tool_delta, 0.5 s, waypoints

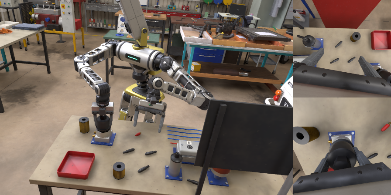R -184 711 962, 0 100 0, 99 0 10, 69. L 49 611 817, -13 90 -42, -96 0 29, 110. Base. Camera 822, 4 49 87, 100 -7 0

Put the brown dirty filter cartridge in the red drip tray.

R500501486500500494490 L495515499498500504486 B500500500
